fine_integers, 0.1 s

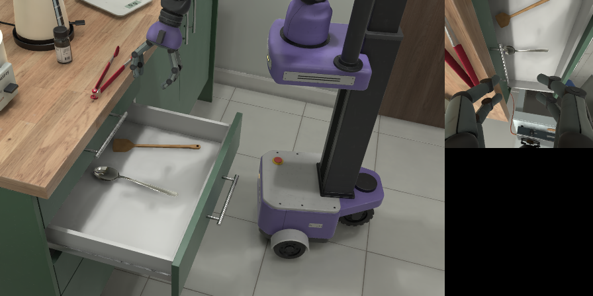R 503 377 339, 26 33 -91, -95 24 -19, 62, tips 18 -39 147, 18 39 146, -18 39 147, -18 -39 146. Camera 320 1575 1178, -1 -74 -67, -100 -4 6
50255,37688,33899,-17042,21110,1331,6173,1842,-3892,14657,1842,3881,14648,-1842,3884,14670,-1842,-3878,14639

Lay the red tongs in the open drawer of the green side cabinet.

54677,35557,36185,-17146,21062,2897,6194,1842,-3955,14655,1842,3917,14638,-1842,3913,14673,-1842,-3924,14641
